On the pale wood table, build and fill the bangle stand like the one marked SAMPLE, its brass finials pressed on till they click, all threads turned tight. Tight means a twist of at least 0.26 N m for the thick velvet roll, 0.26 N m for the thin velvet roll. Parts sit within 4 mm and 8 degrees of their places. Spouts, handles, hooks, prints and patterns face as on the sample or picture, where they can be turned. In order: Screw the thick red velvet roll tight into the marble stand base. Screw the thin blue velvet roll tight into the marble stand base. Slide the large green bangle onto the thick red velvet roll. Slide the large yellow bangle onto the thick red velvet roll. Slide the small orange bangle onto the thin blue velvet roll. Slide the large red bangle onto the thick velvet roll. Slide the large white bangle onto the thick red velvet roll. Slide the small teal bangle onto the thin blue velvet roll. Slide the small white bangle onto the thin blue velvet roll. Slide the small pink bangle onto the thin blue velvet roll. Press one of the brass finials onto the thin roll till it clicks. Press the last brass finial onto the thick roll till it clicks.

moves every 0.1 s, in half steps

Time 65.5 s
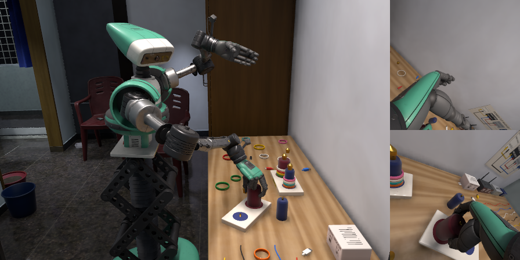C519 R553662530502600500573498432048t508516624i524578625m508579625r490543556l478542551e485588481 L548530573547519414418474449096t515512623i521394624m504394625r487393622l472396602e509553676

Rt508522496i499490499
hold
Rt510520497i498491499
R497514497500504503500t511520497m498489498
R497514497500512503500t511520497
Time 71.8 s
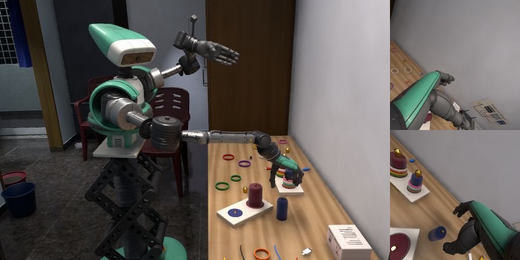C519 R576644512502600500599498516074t515502624i524591625m506591626r490541566l478539560e474583488 L526529574546519413417475450096t515512623i521394624m504394625r487393622l472396602e491553677

hold
hold
hold
hold
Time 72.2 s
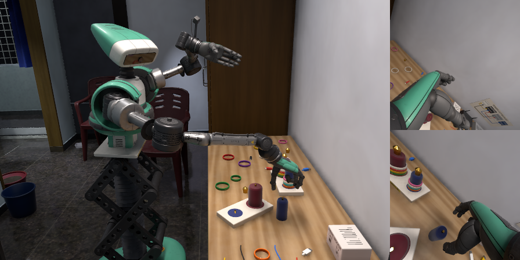C519 R579647512500600500599500516074t515502624i524591625m506591626r490541566l478539560e472583488 L531531573546520414418474450096t515512623i521394624m504394625r487393622l472396602e489553677

hold
hold
hold
hold
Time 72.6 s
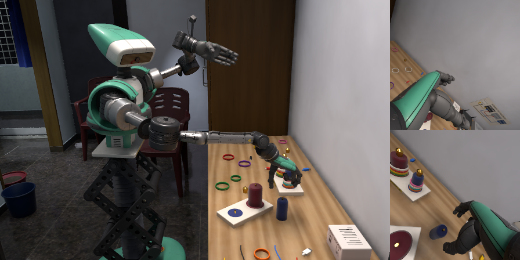C519 R576645512501600500599499516074t515502624i524591625m506591626r490541566l478539560e472583488 L528529574546519414417475450096t515512623i521394624m504394625r487393622l472396602e489553677

hold
hold
R496508501t500504500i500497500m500498500
R496518501t500506500i500495500m500495500
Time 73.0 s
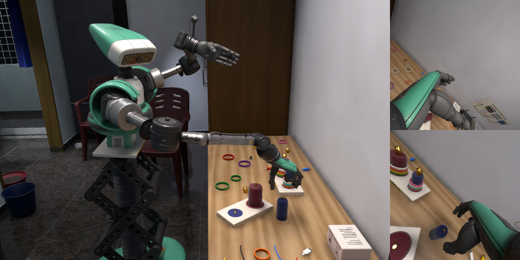C519 R577647512501600500599499516071t515504624i524589625m506590626r490541566l478539560e472583488 L528530574546519414417474450096t515512623i521394624m504394625r487393622l472396602e489553677

R497524500i500495500
R500522500t500504500i500498500m500499499
R500514500497500500500t500512500i499494500m500495499r500500498l501501498
Rt500501500i500499500m501499500r500499500l501500500
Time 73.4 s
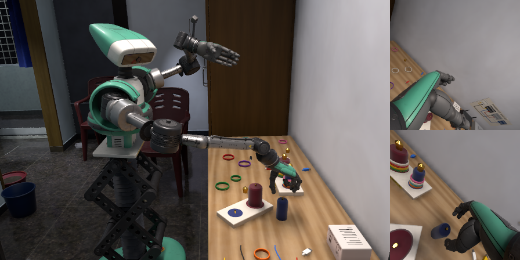C519 R577651512501600499599499516057t515513624i523583625m506585625r490541565l479539559e472585489 L529530574546519414417474450096t515512623i521394624m504394625r487393622l472396602e489553677

R500498500500500500500
Rr500500501l500500501
hold
hold
hold
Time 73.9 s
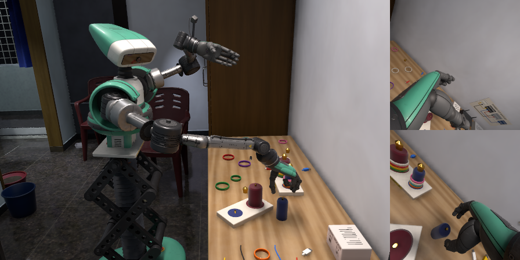C519 R577651512501600500599499516061t515509624i524585625m507585625r490540566l479539560e472585489 L528530574546519414417474450096t515512623i521394624m504394625r487393622l472396602e489553677

R497510500
R497522500
R497536500
R498546501
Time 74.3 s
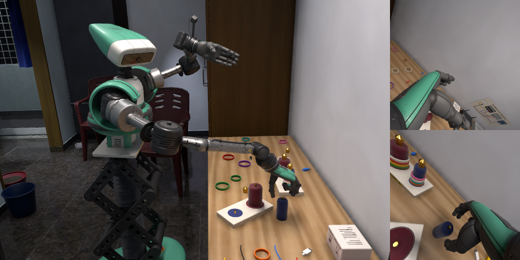C519 R576656512501600500599499516061t515509624i524585625m507585625r490540566l479539560e472587490 L528530574546519414417474450096t515512623i521394624m504394625r487393622l472396602e489553677

R498550501
R500546500
R500534500
R500522503
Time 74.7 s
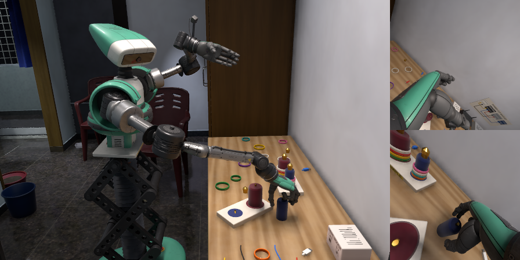C519 R576665512501600500599499516061t515509624i524585625m507585625r490540566l479539560e473591493 L528530574546519414417474450096t515512623i521394624m504394625r487393622l472396602e489553677

R500510500
hold
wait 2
Rt500507500i500494500m500494500
Rt500512500i500489500m500489500
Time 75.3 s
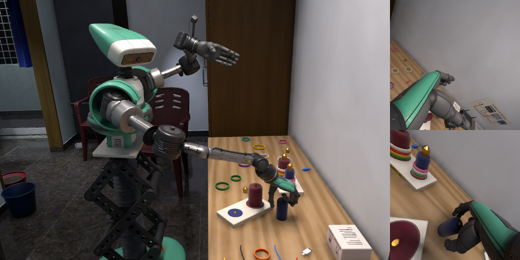C519 R576666512501600500599499516059t515510624i524584625m507584625r490540566l479539560e473592493 L528530574546519414417474450096t515512623i521394624m504394625r487393622l472396602e489553677

Rt500513500i500488500m500488500
Rt500501500i500499500m500499500
Rt501507499i499497499m499497499r500500498l500500499
Rt501515497i499492499m499493498r500500497l500500497
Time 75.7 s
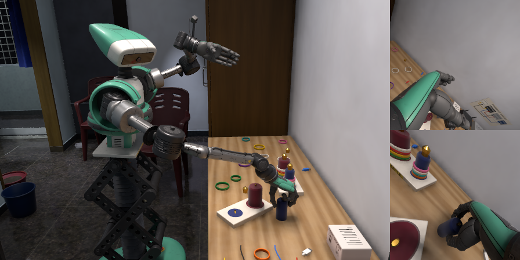C519 R576666512501600500599499516042t515519624i524576625m507576625r490540566l479539560e473592493 L528530574546519414417474450096t515512623i521394624m504394625r487393622l472396602e489553677

Rt502522495i499488498m499488497l501500497
Rr500500497
Rt501519496i499489498m500491498r500500497l501501497
hold
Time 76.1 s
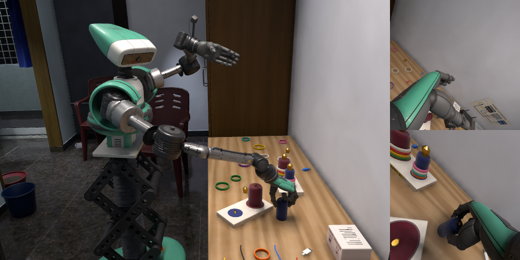C519 R576666512501600500599499516035t515523624i524573625m506572625r490540562l479539556e473592493 L528530574546519414417474450096t515512623i521394624m504394625r487393622l472396602e489553677

Rt501516496i499490498m500493498r500500497
Rt501513497i499493498m500494498r500500497l500500498
Rt501512498i499493499m500495499l500500498
Rt501512498r500501497l500500498
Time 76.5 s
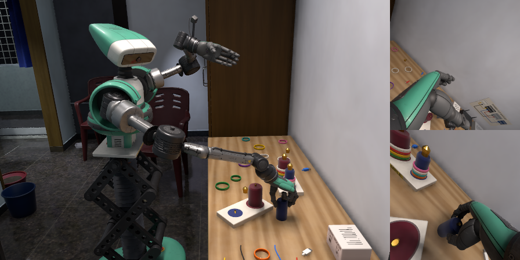C519 R576666512501600500599499516035t515523624i524573625m506572625r491540559l479540553e473592493 L528530574546519414417474450096t515512623i521394624m504394625r487393622l472396602e489553677

Rl500501498
R498490501i499493499
R500476500500498500500t501511498i499494499r499501499
R500460500500488500500t501510498m500496499l500501499
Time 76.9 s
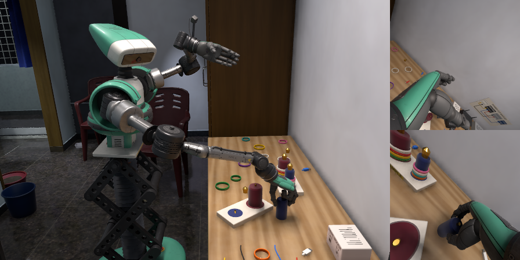C519 R576664512501600500599499516035t515523624i524573625m506573625r490541557l479541551e473591492 L529530574546519414417474450096t515512623i521394624m504394625r487393622l472396602e489553677

R496448501500470500500r499501499
R488442502500454500500r500502499e495482488
R483440501500444500500t501511498m500495499
R477440504500438500500t501513497i499493498
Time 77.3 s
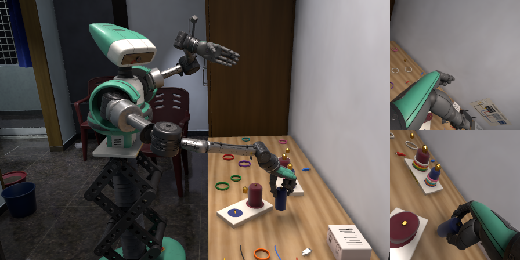C519 R574653512501600499590499544035t515523624i523573625m506573625r490543556l478542551e472588490 L528530574546519413417474450096t515512623i521394624m504394625r487393622l472396602e489552677

R470446504500436500500i499492498m500494498
R465452505500436500500
R460458505500436503500t501514497
R457464507500434503500t501516496m500494498
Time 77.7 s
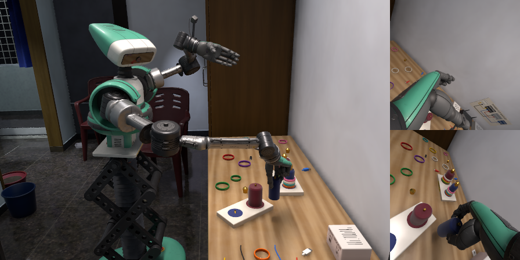C519 R567643513502600499560500580035t515523624i523572625m506572625r490543556l478542551e472587489 L528530574546519414417474450096t515512623i521394624m504394625r487393622l472396602e489553677

R454470507501434502500i499491499m500493498
R452476508501434502500e511486509
R451480507500436503500
R450486508498436501500
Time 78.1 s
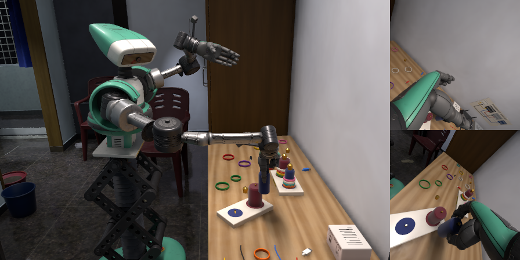C519 R558637514502600500517500599035t515523624i523573626m506572625r490543556l478542551e474584491 L528530574546519414417474450096t515512623i521394624m504394625r487393622l472396602e489553677

R447490508498436501500t501514497i499492498m500494498
R447494508500436503500
R447498508500436503500t501513497
R447504508500434503500
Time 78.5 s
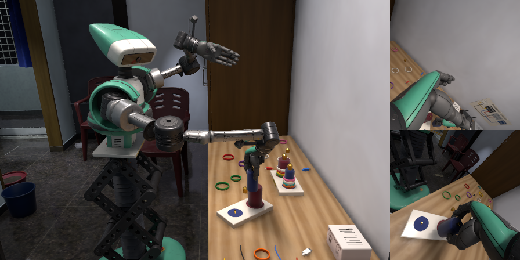C519 R547636516502600501471500596035t515523624i523573625m506572625r490543556l478542551e475584492 L528530574546519414417474450096t515512623i521394624m504394625r487393622l472396602e489553677

R447510508498434501500t501514497
R447518508498436501500t501515497e499500498
R445524506497436503500t501516496e497500497
R448530507497436503500
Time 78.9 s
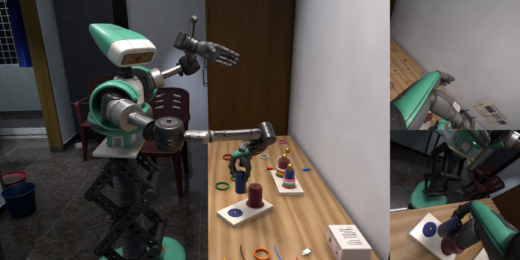C519 R536639518502600501431501572035t515523624i523572625m506572625r490543556l478542551e474585491 L528530574546519414417474450096t515512623i521394624m504394625r487393622l472396602e489553677

R455540506498436501500
R465546505500442503500
R475548505500450503500
R485540504500462500500
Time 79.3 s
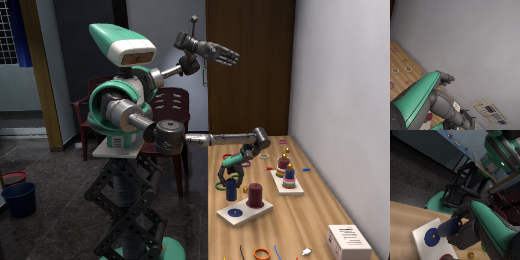C519 R528648519501600501407500537035t515523624i523573625m506572625r490543556l478542551e474588493 L528530574546519414417474450096t515512623i521394624m504394625r487393622l472396602e489553677

R493530501500472500500i499491498m500493498
R497518500500484500500
hold
hold
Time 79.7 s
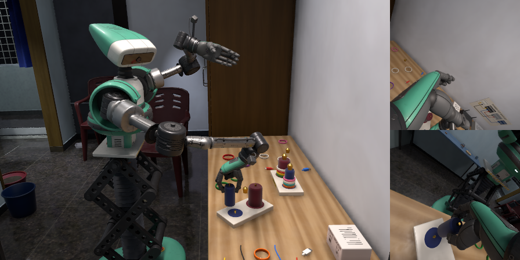C519 R527653519501600501403501524035t515523624i523573625m506572625r490543556l478542551e475589494 L528530574546519414417474450096t515512623i521394624m504394625r487393622l472396602e489553677

Rt501516496
hold
R505500496
R511500491
R516502484
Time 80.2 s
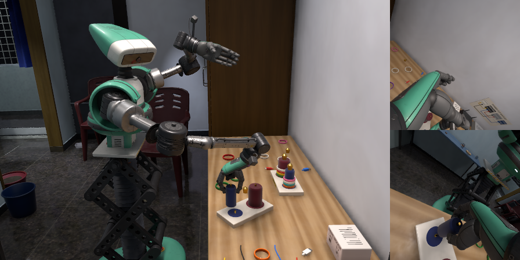C519 R529653518501600501403501524035t515523624i523573625m506572625r490543556l478542551e476589495 L528530574546519414417474450096t515512623i521394624m504394625r487393622l472396602e489553677

R520506481
R519510482
R514514488
R506514495
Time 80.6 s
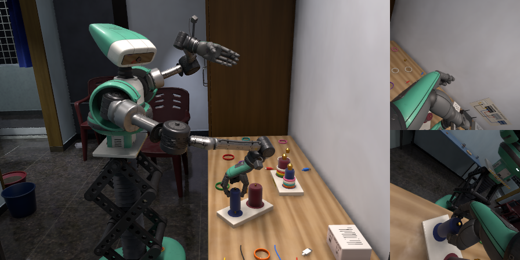C519 R532656514500600501403500524035t515523624i523573625m506572625r490543556l478542551e478590499 L529530574546519414417474450096t515512623i521394624m504394625r487393622l472396602e489553677

R500510500
R498506504
R497506505
R497508505
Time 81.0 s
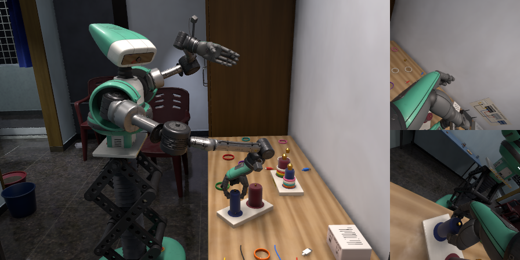C519 R532658515501600501403500524035t515523624i523573625m506572625r490543556l478542551e478591499 L528530574546519414417474450096t515512623i521394624m504394625r487393622l472396602e489553677

R498508504
R500508503
R498508501
R500508500
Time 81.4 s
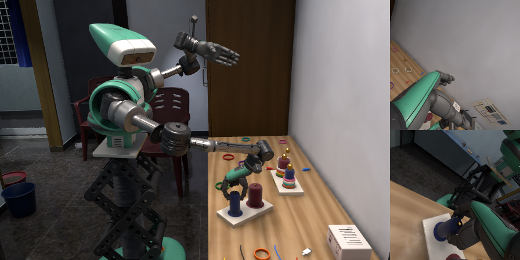C519 R532660516501600501403501524035t515523624i523572625m506572625r490543556l478542551e478592500 L528530574546519414417474450096t515512623i521394624m504394625r487393622l472396602e489553677

R500508500
R499506498
Rt502518496i499491498
Ri499490498
Rt502519495
hold
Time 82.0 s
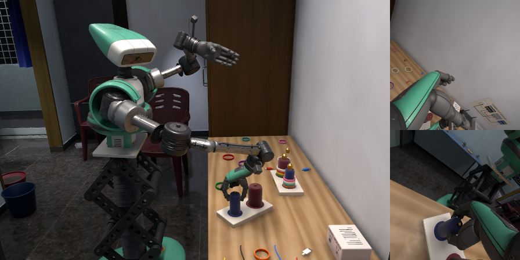C519 R532660515501600501403501524034t515523624i524572625m506572625r490543556l478542551e479592500 L528530574546519414417474450096t515512623i521394624m504394625r487393622l472396602e489553677

hold
hold
R499504498500514500500e499496496
R499504498500542500500
R499504498500572500500
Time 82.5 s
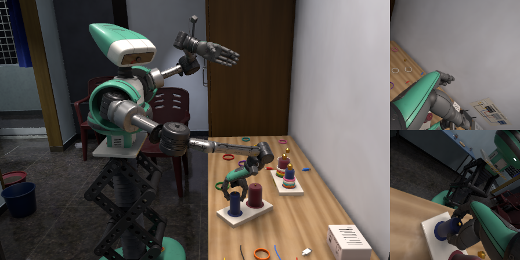C519 R532660515501600501409501542034t515523624i524572625m506572625r490543556l478542551e478592499 L528530574546519413417474450096t515512623i521394624m504394625r487393622l472396602e489553677

R499506498500596500500
R499506498500608500500e439508433
R499506498502610499500
R499506498502612499500
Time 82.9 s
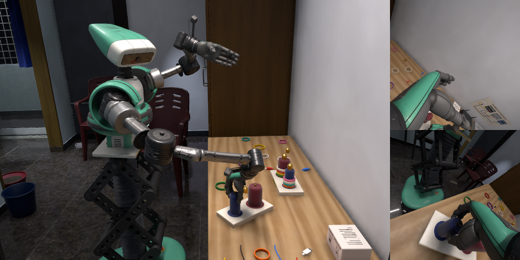C519 R532660515502600500463501593034t515523624i524572625m506572625r490543556l478542551e467593487 L528530574546519413417474450096t515512623i521394624m504394625r487393622l472396602e489553677

R500506497502612499500e411488431
R500506497502612499500
R500506497502612499500
R499506498502604499500
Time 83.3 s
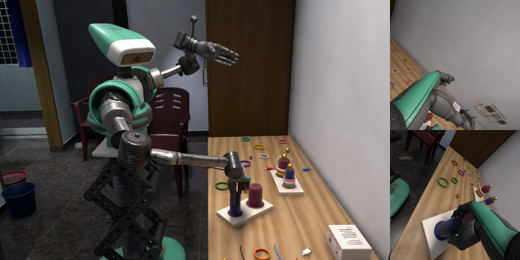C519 R532660515502600499541500591034t515523624i524572625m506572625r490543556l478542551e449590474 L528530574546519413417474450096t515512623i521394624m504394625r487393622l472396602e489553677

R499506498502590499500
R500506497500582500500
R502506499500576500500
R500506500502572499500
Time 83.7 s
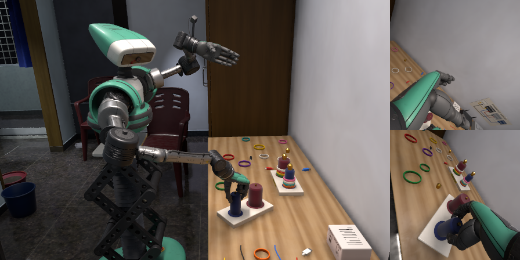C519 R532660515501600499584500554034t515523624i524572625m506572625r490543556l478542551e440585470 L528530574546519413417474450096t515512623i521394624m504394625r487393622l472396602e489553677

R498506501502570499500
R498506501500572500500t502520495i498489498m501492499
R500506500500578500500
R500506500500584500500
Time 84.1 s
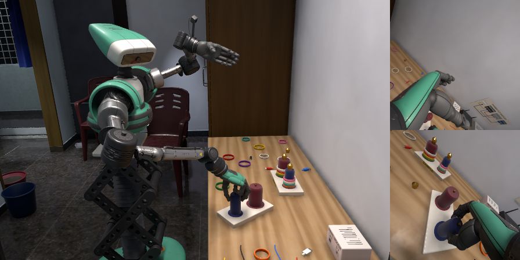C519 R532660515501600499600499504034t515523624i524572625m507572625r490543556l478542551e439586469 L528530574546519414417474450096t515512623i521394624m504394625r487393622l472396602e489553677

R500506500500594500500
R500506500500604500500t503518496i498490498m500493498
R500506500500610500500e565544537
R500506497500612500500t503516496m500494498
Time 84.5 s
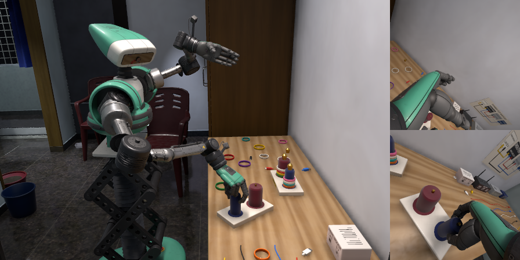C519 R532660515501600500576499435035t515523624i523572625m507572625r490543556l478542551e447594474 L528530574546519414417474450096t515512623i521394624m504394625r487393622l472396602e489553677

R499506498498612501500i499491498
R499504498498612501500
R500504500498612501500t502519496i499490498e567540571
R500506500500612503500t502520495m500494499e563524570
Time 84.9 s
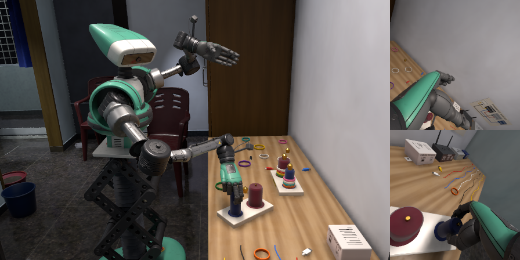C519 R532660515501600500506500400035t516523624i524572625m507572625r490543556l478542551e461603487 L528530574546519414417474450096t515512623i521394624m504394625r487393622l472396602e489553677

R497506500500612503500e569482555
R497506500500610503500e570450543
R497504497498600501500e555450535
R497504497500584500500e534470529
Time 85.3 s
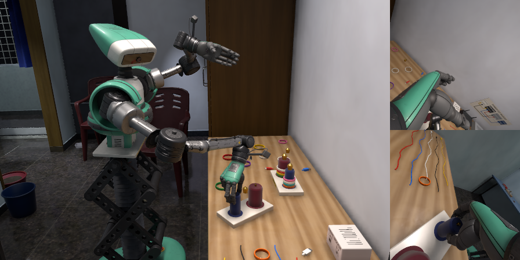C519 R532660516500600500438500422035t516523624i524572625m507572625r490543556l478542551e475596497 L529530574546519414417474450096t515512623i521394624m504394625r487393622l472396602e489553677

R497504497500552500500t502518496
R497504497501522502500
hold
hold
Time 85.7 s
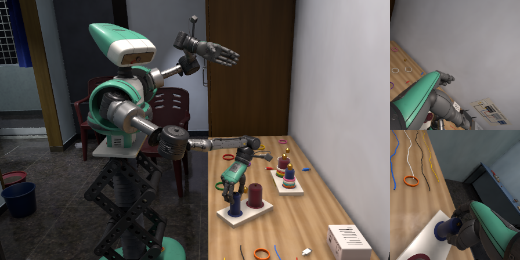C519 R532660515500600501426500433035t516522624i524572625m507572625r490543556l478542551e477595499 L528530574546519414417474450096t515512623i521394624m504394625r487393622l472396602e489553677

R499502498t502515497i499492499m500495499
R499500498t501506499i499497500m500498500e502492496
R499498498t500499500i500501500m500501500
Rt500499500
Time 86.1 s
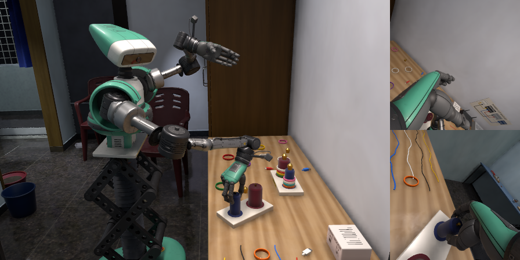C519 R532660515500600500426500433037t515520624i524573625m507573625r490543556l478542551e477594499 L528530574546519414417474450096t515512623i521394624m504394625r487393622l472396602e489553677

R499500498t500499500i500502500m500502500
R499500498500496500500t500499500i500502500m500503500
R499500498500472500500t500496500i500505500m500505500
R500498500499442498500t500491500i500508500m500508500r500499502l500499501
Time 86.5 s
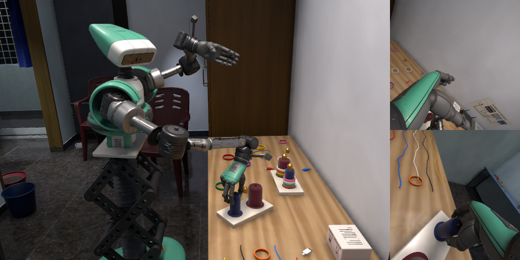C519 R532660515500600500436500423044t515518624i524577625m507577625r490543556l478542551e476594498 L528530574546519414417474450096t515512623i521394624m504394625r487393622l472396602e489553677

R500498500499414498500r500498506l501498505
R500500500500398500500t500495500r500498504l500498504e470474455
R498500501500392500500t500499500r500498507l501499506
R498498501500390500500l500499504
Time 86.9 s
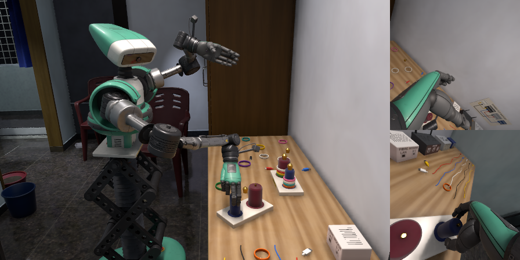C519 R532660515501600500504500400056t515511624i524582625m507582625r490540562l479539556e470589489 L528530574546519413417474450096t515512623i521394624m504394625r487393622l472396602e489553677

R499500498500390500500r500499505l501499504e443470441
R499500498500390500500l500500502
R500500500500390500500
R500498500500390500500
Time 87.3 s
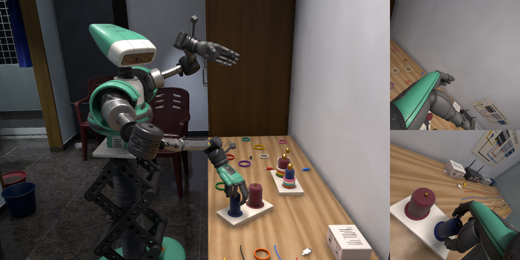C519 R532660515500600499575499434056t515511624i524582625m507582625r490540566l479539559e457584477 L528530574546519413417474450096t515512623i521394624m504394625r487393622l472396602e489553677

R499498498500390500500e423474458
R500498497502392499500
R500500497502404499500
R500500497502416499500e468478487
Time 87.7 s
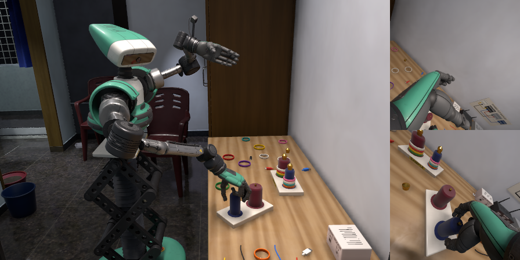C519 R531660515501600498600499502056t515511624i524582625m507582625r490540566l479539559e443579470 L528530574546519413417474450096t515512623i521394624m504394625r487393622l472396602e489553677

R503500497503424500500
R505496496503432500500
R503498497500438500500
R503498497500442500500
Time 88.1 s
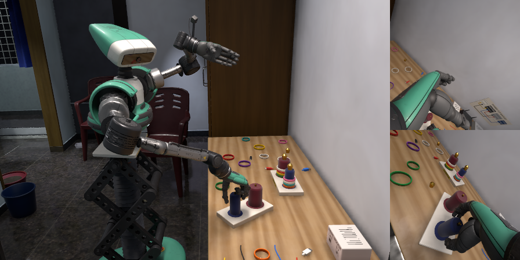C519 R532660515501600499587500549056t515511624i524582625m507582625r490540566l479539559e442576469 L528530574546519414417474450096t515512623i521394624m504394625r487393622l472396602e489553677

R503500497500440500500
R502500499500434500500
R501498502500430500500e522528510
R500498503502424499500
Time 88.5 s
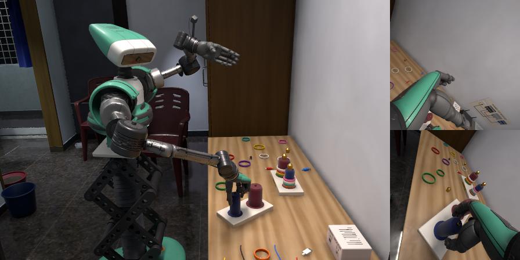C519 R532660515501600499555500584056t515511624i524582625m507582625r490540566l479539559e446579471 L528530574546519414417474450096t515512623i521394624m504394625r487393622l472396602e489553677

R498500501500410500500
R501498502500396500500
R501500502500390500500
R501500502500388500500
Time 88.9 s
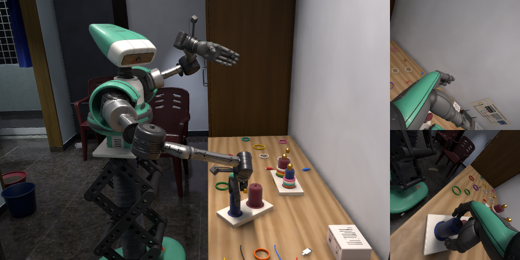C519 R532660515502600501484500599056t515511624i524582625m507582625r490540566l479539559e459585478 L528530574546519414417474450096t515512623i521394624m504394625r487393622l472396602e489553677

R500500500498388501500
R498500501496388501500e582504577
R500500500496388501500
R502496499497392500500e558488566
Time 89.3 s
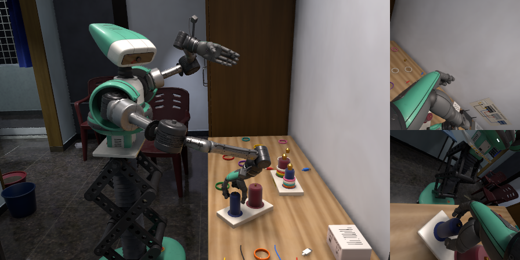C519 R532661516501600502418500557056t515511624i524582625m507582625r490540566l479539559e475587493 L528530574546519414417474450096t515512623i521394624m504394625r487393622l472396602e489552677

R500498500497408500500
R502498499496430501500
R500498497496460501500
hold
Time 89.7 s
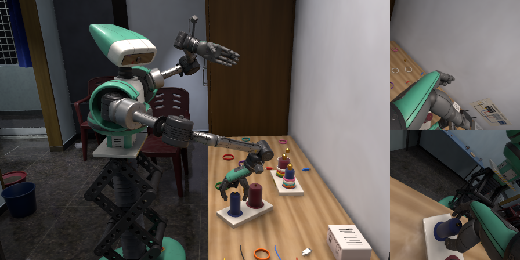C519 R532660516500600501402500518056t515511624i524582625m507582625r490540566l479539559e481586501 L528530574546519414417474450096t515512623i521394624m504394625r487393622l472396602e489553677

hold
hold
R503500500t500504500i500496500m500496500
R504502499t500510500i500490500m500490500
Rt500503500i500499500m500499500
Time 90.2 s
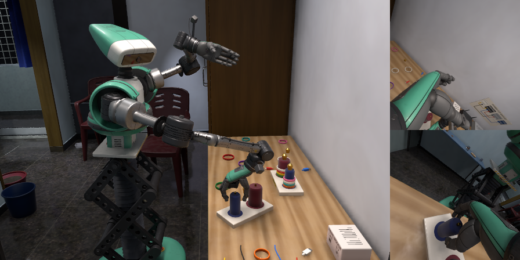C519 R532660515501600500402500518048t515515624i524578625m507578625r490540566l479539559e481586501 L528530574546519414417474450096t515512623i521394624m504394625r487393622l472396602e489553677

R502500499t500509499i500496500m500496499r500501499l500500499
Rt500502500i500497500m500496500r500501500l500500501
R500498500500504500500t500503500i500495500m500495500
R500500500502528499500t500502500i500495500m500501500r500500501
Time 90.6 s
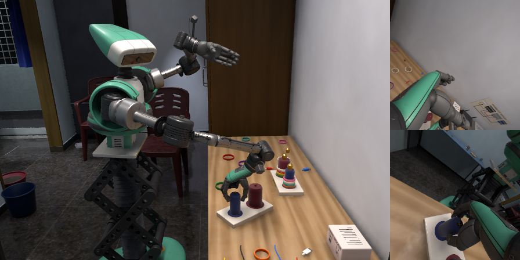C519 R532660515500600500402500519039t515520624i524574626m507574626r490541566l478539560e481586501 L528530574546519414417474450096t515512623i521394624m504394625r487393622l472396602e489553677

R500500500502558499500t500506499i499497499m499497499r500500499l501500499
R502500499500584500500t501514498i499493499m499493498r500500497l501500497e472502463
R502500499500600500500t501516496i499492498m499491497
R500500500502608499500t501512498i499493499m500494499r500500497l501500497
